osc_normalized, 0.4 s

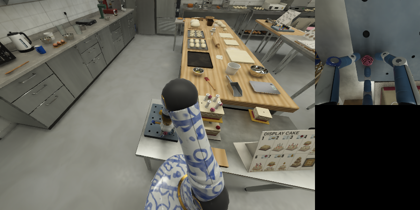R 388 172 56, 0 0 -100, 85 -53 0, 41, tips 0 -29 146, 24 14 146, -25 14 147. Base. Camera 16 165 800, 64 12 -76, 18 -98 0

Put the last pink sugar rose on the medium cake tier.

[0.001, 0.001, -0.009, 0.000, 0.000, 0.000, 0.67, 0.000, 0.065, 0.001, -0.055, -0.030, 0.003, 0.033, -0.021, 0.000, 0.000, 0.000, 0.000]
